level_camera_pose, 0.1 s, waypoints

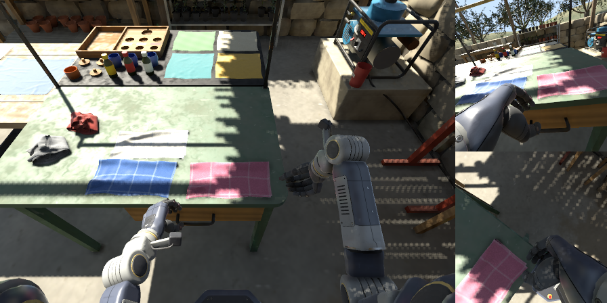R 185 608 363, -74 66 12, 67 73 13, 23, tips 15 28 124, 21 66 125, 4 66 125, -12 66 122, -27 68 109. L -148 658 263, 37 87 31, 30 21 -93, 34, tips 15 -22 124, 21 -71 125, 4 -71 125, -13 -72 121, -27 -74 109. Base. Head 0 52. Camera 1495, 0 79 62, 100 0 0
R546652341426566512567573513023t500500500i500500500m500500500r500500500l500500500 L463665316537587531530521407034t500500500i500500500m500500500r500500500l500500500 B500500500 E500500

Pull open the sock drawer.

Rm499500500 L465674314533586539513536408034 E500498
